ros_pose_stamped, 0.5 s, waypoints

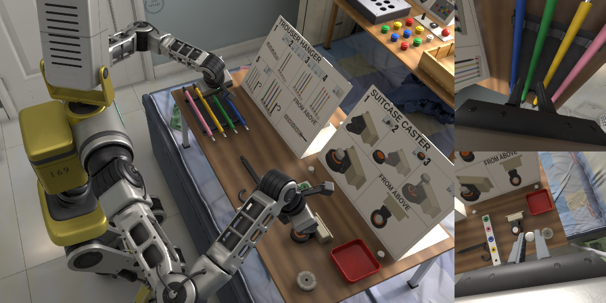R 443 -433 526, 47 -3 -88, -7 -100 0, 19. L 478 223 366, 18 31 -93, -98 0 -19, 27. Base. Camera 30 -881 1455, 26 60 -76, 91 -40 0
right_pose: {position: {x: 0.4430, y: -0.4326, z: 0.5259}, orientation: {x: 0.969, y: -0.037, z: 0.243, w: 0.008}}
right_gripper: {position: 0.0189}
left_pose: {position: {x: 0.4780, y: 0.2226, z: 0.3656}, orientation: {x: -0.707, y: 0.683, z: 0.044, w: 0.177}}
left_gripper: {position: 0.0266}
base: {forward: 0.0000, left: 0.0000, turn_left: 0.000}

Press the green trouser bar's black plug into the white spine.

right_pose: {position: {x: 0.4430, y: -0.4326, z: 0.5259}, orientation: {x: 0.969, y: -0.036, z: 0.243, w: 0.008}}
right_gripper: {position: 0.0003}
left_pose: {position: {x: 0.4806, y: 0.2236, z: 0.3516}, orientation: {x: -0.706, y: 0.684, z: 0.043, w: 0.178}}
